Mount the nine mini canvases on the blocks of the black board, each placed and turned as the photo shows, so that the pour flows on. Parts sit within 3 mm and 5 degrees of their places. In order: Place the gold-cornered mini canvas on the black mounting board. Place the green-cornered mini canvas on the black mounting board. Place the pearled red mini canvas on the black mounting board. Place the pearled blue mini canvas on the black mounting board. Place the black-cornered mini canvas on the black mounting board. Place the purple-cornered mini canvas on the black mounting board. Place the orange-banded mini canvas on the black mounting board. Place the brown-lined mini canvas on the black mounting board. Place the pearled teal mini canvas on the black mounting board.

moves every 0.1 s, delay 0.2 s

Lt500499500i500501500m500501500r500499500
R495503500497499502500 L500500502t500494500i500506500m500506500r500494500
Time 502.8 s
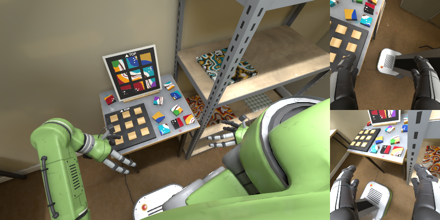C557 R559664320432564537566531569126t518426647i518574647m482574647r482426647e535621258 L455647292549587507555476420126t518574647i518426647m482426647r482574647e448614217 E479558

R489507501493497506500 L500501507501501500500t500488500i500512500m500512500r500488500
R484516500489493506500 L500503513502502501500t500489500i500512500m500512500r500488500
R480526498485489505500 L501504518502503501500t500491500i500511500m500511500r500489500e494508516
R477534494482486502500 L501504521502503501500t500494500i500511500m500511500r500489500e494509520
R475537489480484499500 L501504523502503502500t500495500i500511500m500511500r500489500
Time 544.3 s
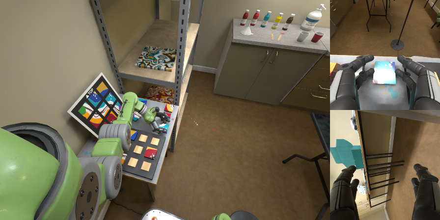C551 R553728195492536407503593536126t518426647i518574647m482574647r482426647e545638218 L496692372573565479473499404053t518536646i518467646m482466646r482534646e453620314 E520551

L500501499m500498500r500502500
hold
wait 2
Lt500495500i500504500m500505500r500495500
Lt500489499i500515498m500515498r500485498
Lt500475493i500536489m500536489r500464489
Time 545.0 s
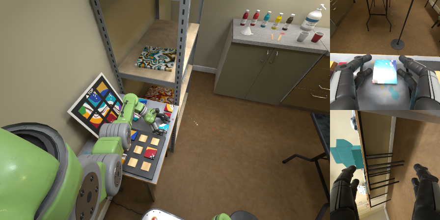C551 R553728195492536407503593536126t518426647i518574647m482574647r482426647e545638219 L496694372573566479473499404061t518539647i518462646m482461646r482539647e453620314 E520551

Lt500464486i500550476m500550477r500449476
L500497499t500507502i500490503m500500501r500501501
L500495499t500520506m500499501
L499489500i500468511
L498480501500498500500
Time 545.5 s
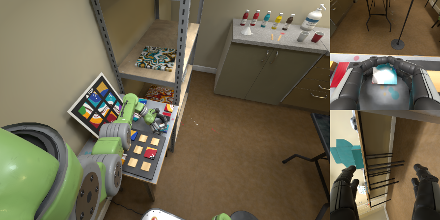C551 R553728195492536407503593536126t518426647i518574647m482574647r482426647e545638218 L496694372573566479473500404000t518512640i518498636m482467646r482533646e453620314 E520551

L492475506500490499500
L483476514500480498500r500499499
L477480518500472495500e489514471
L475484518500469493500r500498499
L476489515501469491500m500502500
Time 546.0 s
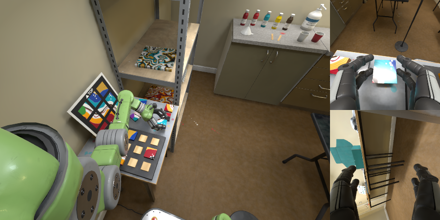C551 R553728195492536407503593536126t518426647i518574647m482574647r482426647e545638218 L492684376575565491489500401051t518534646i518467647m482465647r482535647e450621307 E520551

L479492512503469489500
L483495507505470488500r500498500
L486495502507471489500r500497500
L488496498509472489500
L491497494510472489500m500503500
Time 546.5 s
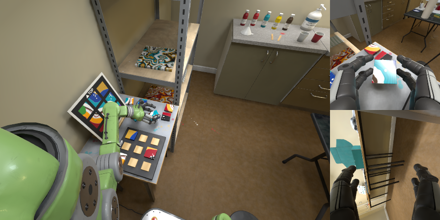C551 R553728195492536407503593536126t518426647i518574647m482574647r482426647e545638219 L481678385577550539545499411052t518534646i518466647m482465647r482535646e448630287 E520551

L493499490510472490500
L495499487511472492500r500497500
L496499484510472495500
L497500481509471496500m500504500
L498501479507471498500
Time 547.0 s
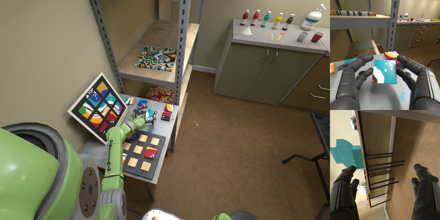C550 R553728195492536407503593536126t518426647i518574647m482574647r482426647e545638219 L475675384552527581584500446052t518534646i518466647m482465647r482535647e454637260 E520551

L499503477502471500500
L500501477498471500500m500504499r500496499
L500499479495472500500
L500499480492472500500
L501500481489472498500
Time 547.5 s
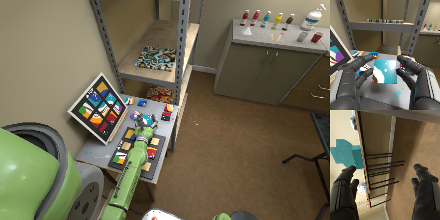C550 R553728195492536407503593536126t518426647i518574647m482574647r482426647e545638219 L472675373503520598600499497052t518534646i518466647m482466647r482535647e449641241 E520551

L501501482487473496500
L500502484485473494500
L499502486485473493500r500496500
L497502488486473492500
L496503490488472490500r500495500
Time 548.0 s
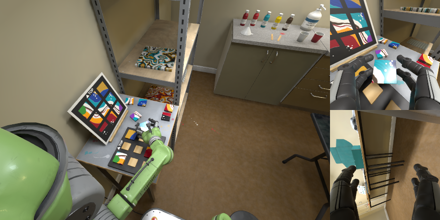C550 R553728195492536407503593536126t518426647i518574647m482574647r482426647e545638219 L469675363457540581588499547052t518534646i518466647m482466647r482534646e450640252 E520551

L495504491490470490500m500505499
L494505493493471492500
L493507495495473494500r500495499
L493510496497478496500
L495511497499485498500
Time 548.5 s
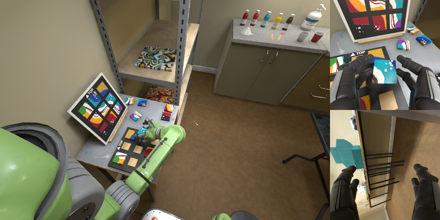C550 R553728195492536407503593536126t518426647i518574647m482574647r482426647e545638219 L466678356433562541552499586052t518534646i518466647m482466647r482534647e462637268 E520551

L497509498500491499500
L499504499
hold
hold
L500506499500499500500
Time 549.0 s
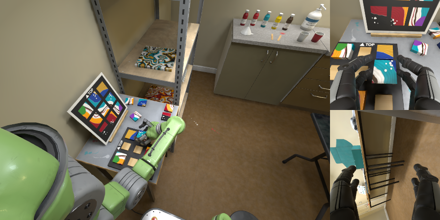C551 R553728195492536407503593536126t518426647i518574647m482574647r482426647e545638219 L463683354428566521528500596052t518534646i518466647m482466647r482534647e466635276 E520551

L499513499500498500500r500494499
L499513499
L500510499
L500507499
L500505499m500506499
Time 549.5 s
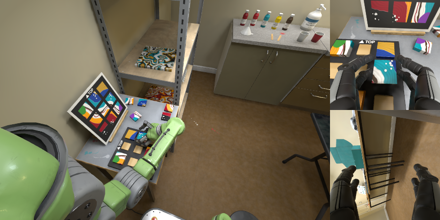C550 R553728195492536407503593536126t518426647i518574647m482574647r482426647e545638219 L463688354427566520526500596052t518534646i518466647m482466647r482534647e467636277 E520551

hold
hold
hold
L499501499t500503500i500497500m500503499r500498499
Lt500507500i500493500m500499500r500502500
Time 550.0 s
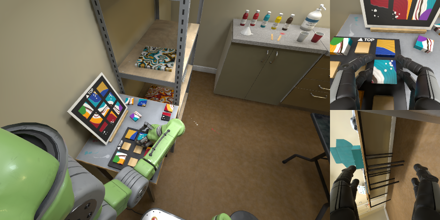C550 R553728195492536407503593536126t518426647i518574647m482574647r482426647e545638219 L464690354427566520527500596052t518534646i518466647m482465646r482534646e467636278 E520551

Lt500506500m500497500r500504500
Lm500496500r500504500
Lm500496500r500505500
Lm500495501r500505500
Lm500494501r500505500
L499498499m500494501r500504500
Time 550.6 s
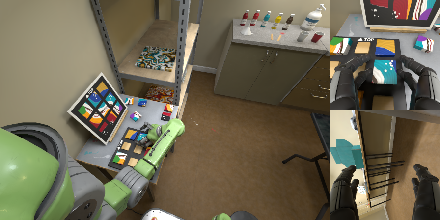C550 R553728195492536407503593536126t518426647i518574647m482574647r482426647e545638219 L464690354428566520527500596064t518540646i518460647m482464646r482537646e467636278 E520551

L499495499m500494501r500501500
L501488501500503500500m500497500
L505482505500507500500m500501500
L512482514500515499500
L518487521500523499500
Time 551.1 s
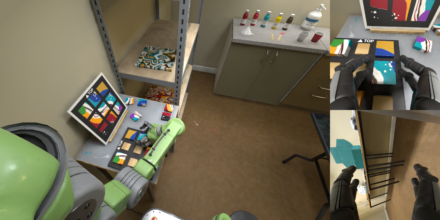C551 R553728195492536407503593536126t518426647i518574647m482574647r482426647e545638219 L464687354428566521528500596065t518540646i518460647m482458647r482541646e467636277 E520551

L522491526500529500500
L523494528500531500500
L524496530500532499500
L524497530500533499500
L523499530500533499500
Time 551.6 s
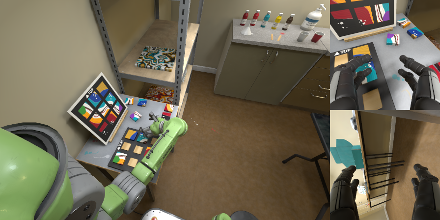C550 R553728195492536407503593536126t518426647i518574647m482574647r482426647e545638219 L474681367444567549566501575065t518540646i518460647m482459647r482541646e465637273 E520551

L523500531500532499500
L524501531500532499500
L523503530500533499500
L520505527500529499500
L516505523501524499500
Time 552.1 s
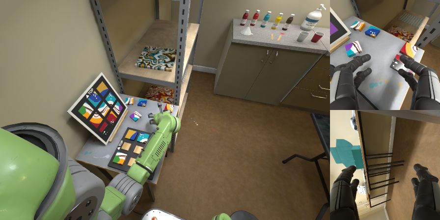C550 R553728195492536407503593536126t518426647i518574647m482574647r482426647e545638219 L489681385482568571597501524065t518540646i518460647m482459647r482541646e463638273 E520551

L511507516501517499500
L507508510500511499500
L503505504
L501501500500502500500
hold
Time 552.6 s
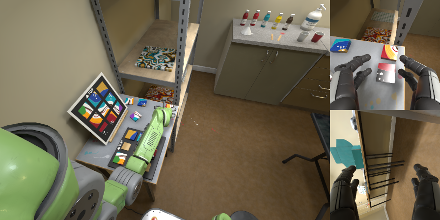C551 R553728195492536407503593536126t518426647i518574647m482574647r482426647e545638219 L498685396511568572599500485065t518540646i518460647m482459647r482541646e463637279 E520551

hold
L500510498502502499500
L501520497503504499500
L501519498
L500513499500502500500
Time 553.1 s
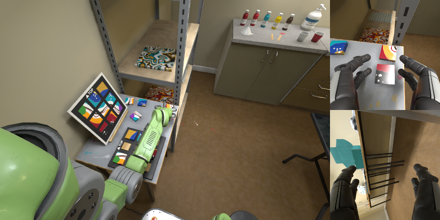C550 R553728195492536407503593536126t518426647i518574647m482574647r482426647e545638219 L498687396513567573598500482065t518540646i518460647m482459647r482541646e462638279 E520551

L500507499500501500500
L500505499
hold
hold
Lt500497500i500503500m500503500r500497501
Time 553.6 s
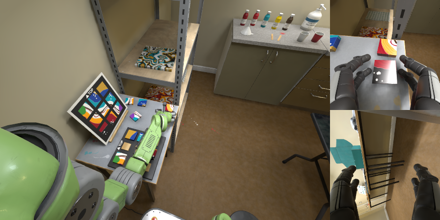C550 R553728195492536407503593536126t518426647i518574647m482574647r482426647e545638219 L499694396515566573598500479065t518540646i518460647m482459647r482541646e462639279 E520551

Lt500495500i500505500m500505500r500495501
Lt500495500
Lt500496500i500505500m500505500r500495500
Lt500499500i500502500m500502500r500498500
Lt500492499i500512498m500512498r500488498
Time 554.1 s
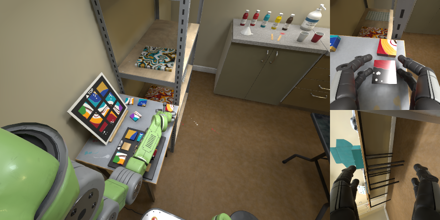C550 R553728195492536407503593536126t518426647i518574647m482574647r482426647e545638219 L499694396516566573598500479056t518536646i518464647m482463647r482538647e462639279 E520551

L499500499t500484496i500523494m500524494r500476494
L499498499t500480495i500528492m500529492r500471492
L499494499t500506501i500492501m500499500r500500501
L499485497500499500500m500499501r500500501
L498477492500496500500i500480505
